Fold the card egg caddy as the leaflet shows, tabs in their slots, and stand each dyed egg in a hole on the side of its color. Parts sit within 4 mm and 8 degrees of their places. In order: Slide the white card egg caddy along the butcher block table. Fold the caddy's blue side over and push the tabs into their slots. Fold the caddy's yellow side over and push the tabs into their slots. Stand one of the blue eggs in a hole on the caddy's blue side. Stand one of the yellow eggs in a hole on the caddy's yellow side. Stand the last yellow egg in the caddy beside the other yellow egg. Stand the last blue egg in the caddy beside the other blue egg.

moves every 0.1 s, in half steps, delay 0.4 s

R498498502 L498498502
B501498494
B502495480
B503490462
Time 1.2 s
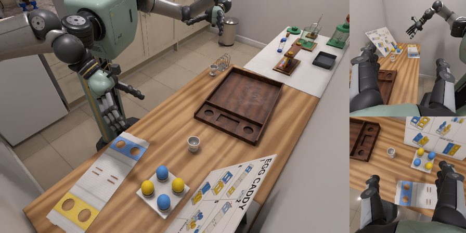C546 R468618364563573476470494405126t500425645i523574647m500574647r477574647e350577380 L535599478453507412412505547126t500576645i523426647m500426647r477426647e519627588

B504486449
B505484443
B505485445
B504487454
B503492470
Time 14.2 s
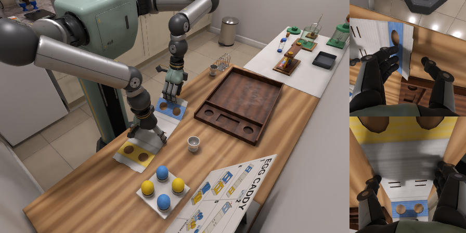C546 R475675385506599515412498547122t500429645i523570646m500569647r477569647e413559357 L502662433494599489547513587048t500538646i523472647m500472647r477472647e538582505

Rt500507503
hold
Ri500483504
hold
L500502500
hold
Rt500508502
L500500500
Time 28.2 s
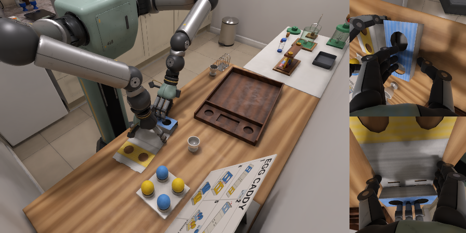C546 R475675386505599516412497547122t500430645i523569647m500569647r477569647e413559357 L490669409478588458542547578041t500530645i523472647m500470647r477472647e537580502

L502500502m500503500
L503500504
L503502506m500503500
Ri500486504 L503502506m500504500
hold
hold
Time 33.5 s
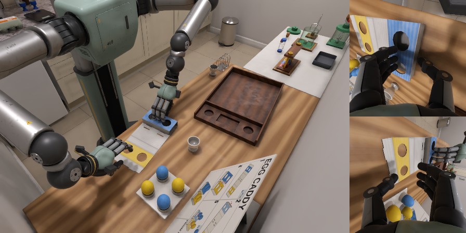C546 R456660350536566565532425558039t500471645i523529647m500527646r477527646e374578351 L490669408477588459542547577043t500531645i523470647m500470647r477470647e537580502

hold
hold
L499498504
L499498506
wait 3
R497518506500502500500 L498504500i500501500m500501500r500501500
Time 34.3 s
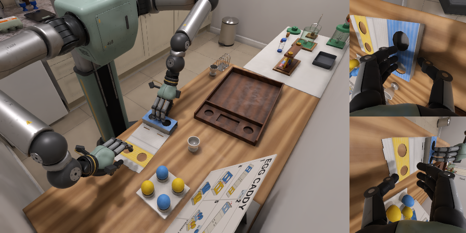C546 R456660350536567565532426559040t500471645i523528647m500528646r477528646e373578351 L490669408477588459542547577043t500531645i523470647m500470647r477470647e537580502

R495536511e508504499 L496510499500502500500t500495499i500503499m500503499r500503499
R493542511500502500500e508500499 L496512499500504500500t500499501i500502500m500502500r500502500
R497534508e508502497 L498512502t500497500i500502500m500502500r500502500
R497528508e508506497 L499512504t500492498i500505499m500505499r500504499
R499516506 Lt500501500i500501500m500500501r500501500
R503506506 Lr500499501
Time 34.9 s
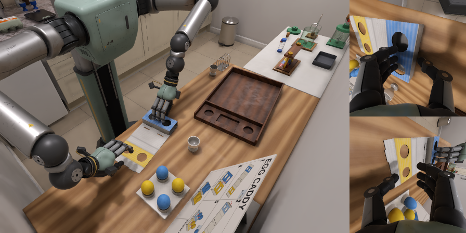C546 R455665351537567565533425558040t500471645i523528647m500528646r477528646e373579351 L490670408477588459543547577042t500531644i523471647m500471646r477471647e537580501

R506500511 Lr500498501
R506500515 Lr500499500
R508500515t500498501
R506500515
R506500515502500500500 Li500501501
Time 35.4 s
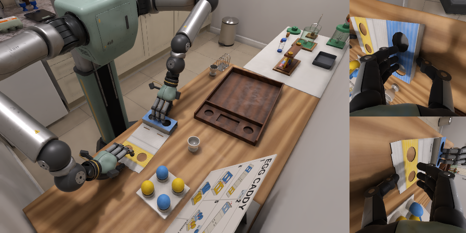C546 R455671352537567565533425558039t500472645i523528647m500528646r477528646e374579351 L490670408476588458543548576039t500528644i523471646m500472646r477473646e537581502

hold
Lm500500502
R504502512t500501501 Li500501501
R504496514
R504490514 L496510503
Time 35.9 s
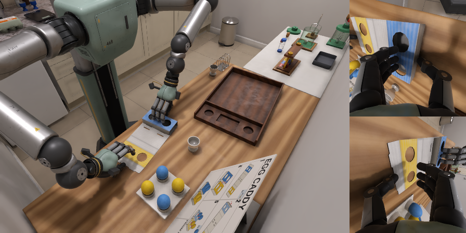C546 R456671353537568563534427559041t500469645i523528647m500528646r477528646e374579351 L490670408476588458543548576040t500530645i523472646m500472646r477472646e537581502

R504480514t500503500 Lm500499501
R506472515t500505500
R506462517t500508499
R509456523t500510499
R514450532t500512498
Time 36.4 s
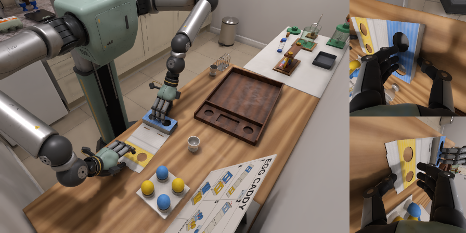C546 R456669354537568563534427559045t500465646i523528647m500528646r477528646e373579351 L490670408476587458543549576040t500530645i523472647m500473647r477472646e537581502

R520450544t500514498 Lm500497502
R529452555t500515498 Lt500499500
R533462564t500514498 Lt500498500m500494503
R536478570t500507499 Lt500497500i500499500
R535488564t500497500 L498510502t500499500m500496502
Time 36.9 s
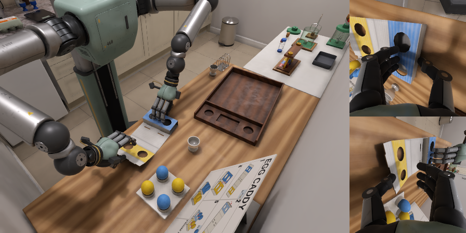C546 R458658358537568563535427559046t500464646i523528647m500528646r477528646e370577352 L490670408476588458543548576038t500531645i523473647m500475645r477472646e537581502

R532498556500500500500t500494501 Lm500496502
R524506543494500503500t500494501 Li500502499
R506506511485500508500t500496501 Li500503499m500498501
R487500480476500513500
R477500465470500516500 Li500503499m500499501
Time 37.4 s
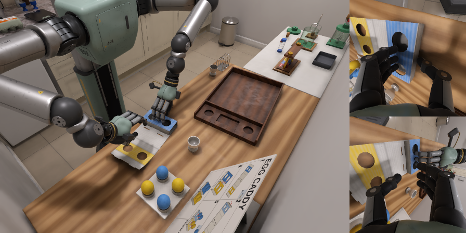C546 R468651374537567564534426558035t500476644i523528647m500528646r477528646e369576353 L490670408476588458543548576041t500530645i523470647m500471647r477472646e537581502

R475504463470500518500
R477506463468500518500 Li500504499m500500501
R479510464468500518500
R479514466468500518500 Lm500501500
R480518468468500518500
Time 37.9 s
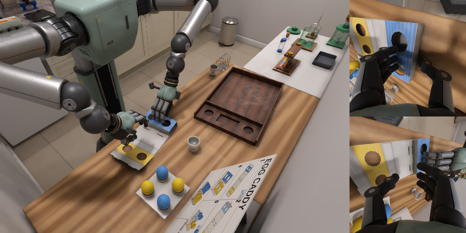C546 R466653372529582549541443571039t500471645i523528647m500528646r477528646e373570353 L490670408476588458543548576041t500530645i523471647m500470647r477472646e537581502

R480526468470500518500 Li500503500
R482532472474500516500 Li500503500
R485528480480500513500
R490518489487500508500 Lm500501500
R495508495492500503500
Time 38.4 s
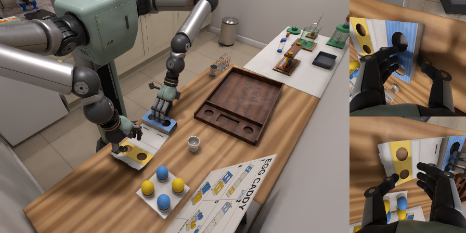C546 R460657361513596523548474584039t500471645i523528647m500528646r477528646e380560355 L490670408476588458543548576041t500530645i523472646m500471647r477472646e537581502

Lm500502500
R500498502 Li500503501
hold
Lm500502500
hold
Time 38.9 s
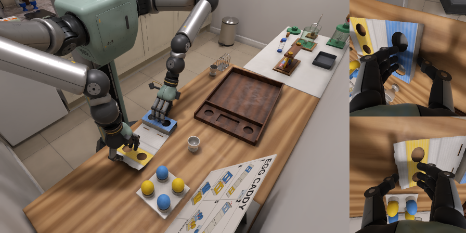C546 R457663356505599509550489586039t500471645i523528647m500528646r477528646e387556356 L489670408476588458543548576041t500530645i523472646m500471647r477472646e537581501

hold
Lm500503499
R500500502
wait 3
R498500498509500495500
R495500493519500489500
R492500487524500485500 Lm500503500
R490502485528500484500
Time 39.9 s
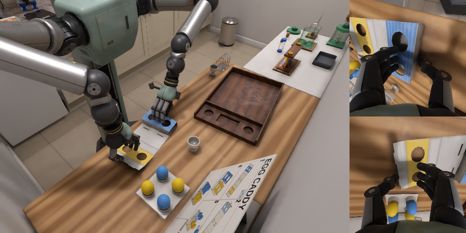C546 R457663356506599509550489586039t500471645i523528647m500528646r477528646e387556356 L489670408476588458543548576040t500530645i523472646m500472646r477472646e537581502

R492502487530500482500
R492502489530500482500
R492504487530500482500
R492504487530500482500 Lm500502500
R492504487530500484500
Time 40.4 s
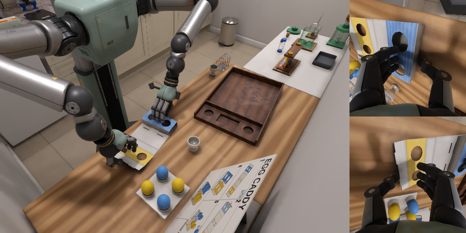C546 R456664353517594529547466582039t500471645i523528647m500528646r477528646e378563354 L489670408476588458543548576039t500530645i523472647m500472646r477472646e537581502

R494504489530500484500
R495504493526500484500 Li500502500
R496506497520500485500
R501510504513500492500
R508512513
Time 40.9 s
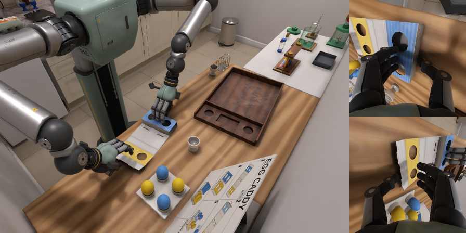C546 R454665350531578555539437567039t500471645i523528647m500528646r477528646e373572352 L489670408476588458543548576040t500530645i523472647m500472647r477472646e537581502

R510506517
R508492517
R506476517 Li500501500
R509464521 Lm500502500
R514458528
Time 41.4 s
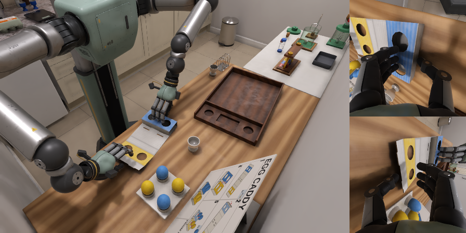C546 R455668351537567565534426558039t500471645i523528647m500528646r477528646e375577351 L489670408476587458543548576040t500530645i523472647m500472646r477472646e537581502

R519452538 Li500501501
R525456551 Lm500501501
R533460564
R538474570
R537480568t500501500
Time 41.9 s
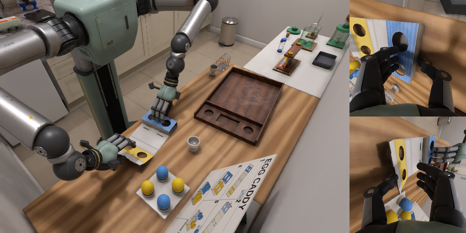C546 R458660355537567564534426558042t500469645i523528647m500528646r477528646e372576352 L489670408476588458543548576039t500530645i523473646m500473646r477472646e537581502

R533494562500500500500
R527502555496500503500t500501500e518500496
R509504521487500508500
R490502483478500513500 Li500501500
R479502466472500516500t500501500 Lm500502500
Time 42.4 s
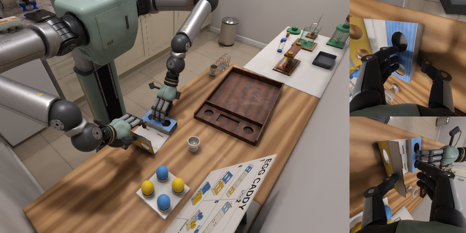C546 R467651372537567564534426558040t500470645i523528647m500528646r477528646e370575353 L490670408476587458543548576040t500530645i523472647m500472647r477472646e537581502

R477502461468500516500
R477506463468500518500
R479510464468500518500 Li500501500
R479514464468500520500
R480518468468500518500
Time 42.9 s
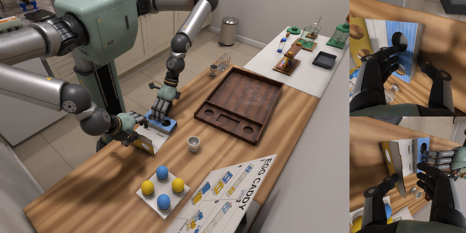C546 R467653371529582550541442571040t500470645i523528647m500528646r477528646e373570353 L490670408476587458543548576040t500530645i523472647m500472647r477472646e537581502

R480526468470500518500
R480530470472500516500t500499500e538484501
R487526478479500511500e530492500
R490518487487500508500e524494501 Lm500502500
R496510497493500505500e516498500 Li500501500
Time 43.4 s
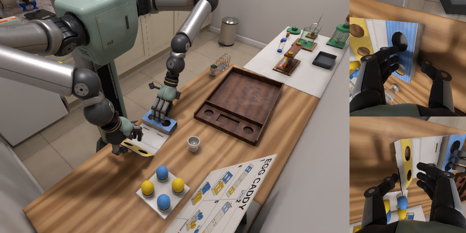C546 R460658360513596523548473584040t500471645i523528647m500528646r477528646e380560355 L490670408476587458543548576040t500530645i523472647m500472647r477472646e537581502

hold
R500498502
hold
hold
hold
